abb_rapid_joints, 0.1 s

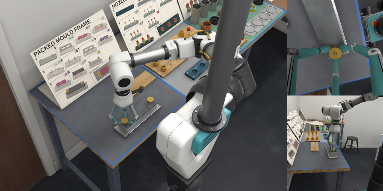R joints 54 41 -74 106 -119 89 110, 412 -105 864, 0 0 -100, -66 75 0, 23, tips 0 -18 197, 16 8 198, -14 10 198. Torso joints 468. Base. Camera -283 517 2182, 43 -46 -78, -72 -69 1
MoveAbsJ [53.5,41.2,-74.0,106.4,-118.5,88.8,110.4], vmax, fine, tool0;
g_MoveTo 23.1;
Set_thumb [0.0,-18.2,197.4];
Set_index [16.5,7.6,198.4];
Set_middle [-14.3,10.1,198.4];
Set_torso [468.5];
Set_base [0.0,0.0,0.0];

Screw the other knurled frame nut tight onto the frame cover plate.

MoveAbsJ [53.4,41.2,-73.7,106.4,-118.5,89.0,111.8], vmax, fine, tool0;
g_MoveTo 27.6;
Set_thumb [0.0,8.8,186.4];
Set_index [-22.1,-12.4,178.0];
Set_middle [23.1,-13.1,178.1];
Set_base [0.1,-0.1,0.0];
